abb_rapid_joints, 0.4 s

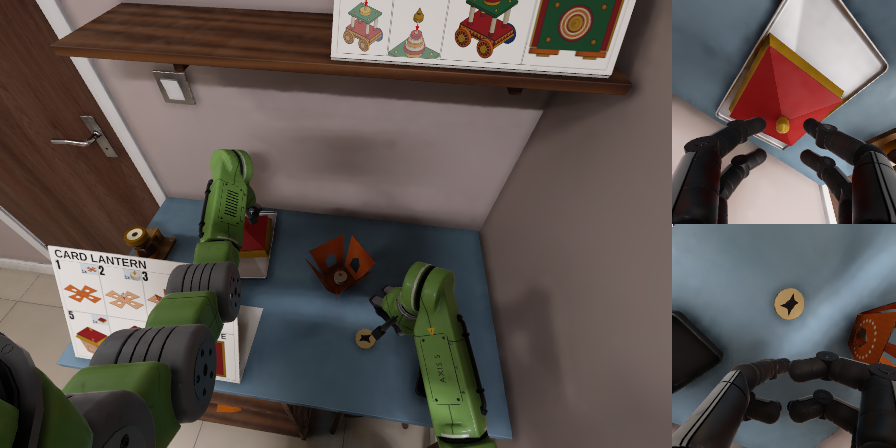R joints -17 -22 42 92 140 122 108, 444 -75 893, 21 10 -97, 64 74 21, 0, tips 0 0 147, 18 11 108, -18 11 108, -18 -11 108. L joints 12 40 7 50 141 97 93, 688 373 903, 22 22 -95, -71 71 0, 36, tips 18 26 147, 18 -26 147, -18 -26 147, -18 26 147. Torso joints 776. Base. Camera 110 12 1618, 64 9 -77, 14 -99 0
T_ROB_R: MoveAbsJ [-17.3,-22.3,41.7,92.2,140.2,121.5,107.6], vmax, fine, tool0;
T_ROB_R: g_MoveTo 0.0;
T_ROB_R: Set_thumb [0.2,0.3,146.9];
T_ROB_R: Set_index [18.4,11.4,108.2];
T_ROB_R: Set_middle [-18.4,11.0,108.5];
T_ROB_R: Set_ring [-18.4,-11.2,108.2];
T_ROB_L: MoveAbsJ [12.3,40.0,6.7,49.8,140.7,97.2,93.4], vmax, fine, tool0;
T_ROB_L: g_MoveTo 35.9;
T_ROB_L: Set_thumb [18.5,26.2,146.6];
T_ROB_L: Set_index [18.4,-25.7,146.8];
T_ROB_L: Set_middle [-18.4,-26.0,146.7];
T_ROB_L: Set_ring [-18.4,25.7,146.8];
Set_torso [775.8];
Set_base [0.0,0.0,0.0];

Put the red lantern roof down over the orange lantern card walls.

T_ROB_R: Set_thumb [0.1,0.1,147.0];
T_ROB_R: Set_index [18.4,11.3,108.1];
T_ROB_R: Set_middle [-18.4,11.3,108.6];
T_ROB_R: Set_ring [-18.4,-11.2,108.4];
T_ROB_L: MoveAbsJ [12.2,41.2,4.7,47.7,142.3,93.5,95.5], vmax, fine, tool0;
T_ROB_L: g_MoveTo 36.1;
T_ROB_L: Set_thumb [18.5,25.7,147.2];
T_ROB_L: Set_index [18.4,-25.4,146.3];
T_ROB_L: Set_middle [-18.4,-26.1,146.6];
T_ROB_L: Set_ring [-18.4,25.4,146.3];
Set_base [-0.1,0.2,0.0];
